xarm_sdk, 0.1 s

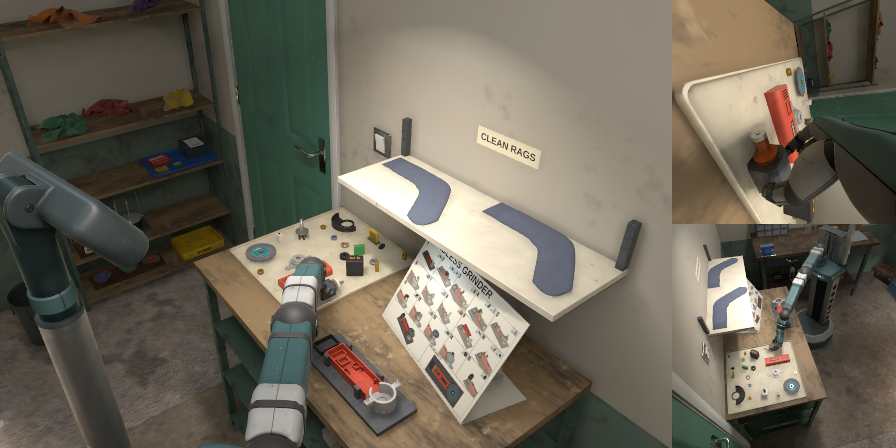R 845 286 42, 50 -30 -81, 52 86 0, 27, tips 15 18 124, 15 75 125, 6 44 69. Base. Camera -381 -330 1139, 77 36 -54, 41 -91 -2
arm.set_servo_cartesian([845.0, 286.3, 42.4, -179.8, 35.6, 149.0])
arm.set_gripper_position(237)
arm.move_thumb(15.3, 17.9, 124.4)
arm.move_index(14.6, 75.5, 125.2)
arm.move_middle(6.2, 43.8, 68.9)
base.move(0.0, 0.0, 0.0)

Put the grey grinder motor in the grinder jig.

arm.set_servo_cartesian([842.3, 281.6, 61.8, -180.1, 35.6, 148.5])
arm.set_gripper_position(104)
arm.move_thumb(17.2, 44.4, 118.2)
arm.move_index(18.0, 48.5, 118.2)
arm.move_middle(6.2, 43.8, 66.8)
